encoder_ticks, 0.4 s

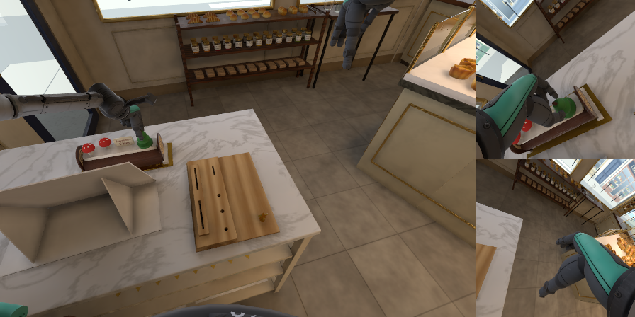R joints 94 38 -72 86 -116 85 -135, 589 -154 440, 0 0 -100, 100 0 0, 96, tips 15 -12 123, 21 106 124, 4 106 125, -13 107 122, -28 104 102. L joints 88 50 -118 64 70 -36 55, 614 415 131, -1 -2 -100, -93 -36 2, 18, tips 15 -24 125, 15 -70 126, 7 -44 69, -10 -41 61, -21 -40 55. Torso joints 428. Base. Camera 81 9 626, 67 8 -74, 12 -99 0
3115,2479,1234,3021,733,3012,507,96,15,-12,123,21,106,124,4,106,125,-13,107,122,-28,104,102,3052,2613,704,2780,2847,1642,2675,18,15,-24,125,15,-70,126,7,-44,69,-10,-41,61,-21,-40,55,428,0,0,2048

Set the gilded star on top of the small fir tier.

3115,2479,1234,3021,733,3012,507,96,15,-12,123,21,106,124,4,106,125,-13,107,122,-28,104,102,3052,2613,704,2780,2847,1642,2675,24,15,-20,125,15,-75,126,7,-44,74,-10,-41,65,-21,-39,58,428,0,0,2048
